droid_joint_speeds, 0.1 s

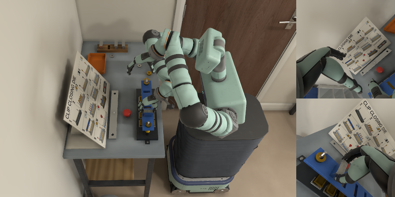R joints 125 28 -77 113 114 -118 153, 428 79 139, 0 -1 -100, 100 -2 0, 41, tips 12 10 104, 20 63 105, 5 64 105. L joints 151 57 -79 97 142 -118 113, 465 54 391, 0 0 -100, -100 0 0, 81, tips 13 10 103, 18 -89 104, 3 -90 105. Torso joints 129. Base. Camera 511 822 1195, -7 -61 -79, -100 4 5

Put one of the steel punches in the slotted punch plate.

[0.07, -0.06, -0.08, -0.03, 0.04, -0.05, 0.03, 0.68, 0.000, 0.000, 0.000, 0.000, 0.000, 0.000, 0.000, 0.000, 0.000, 0.00, 0.00, 0.00, 0.00, 0.00, 0.00, 0.00, 0.00, 0.000, 0.000, 0.000, 0.000, 0.000, 0.000, 0.000, 0.000, 0.000, 0.000, 0.000, 0.000, 0.00]
